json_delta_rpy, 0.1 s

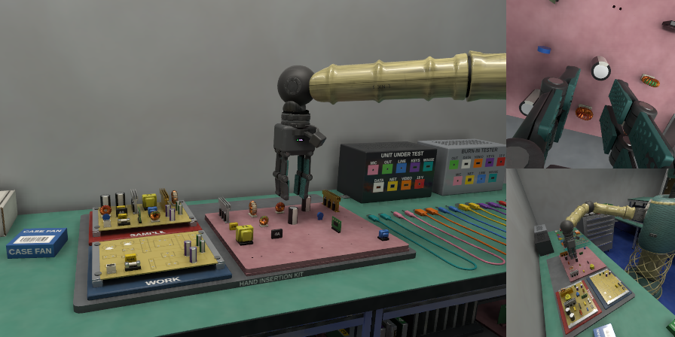R 835 -341 99, 0 1 -100, 24 97 1, 34. Camera 144 251 359, 80 -56 -23, -57 -82 3

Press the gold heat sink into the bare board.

{"arm": {"position": {"x": 2.2, "y": -28.2, "z": -0.1}}}
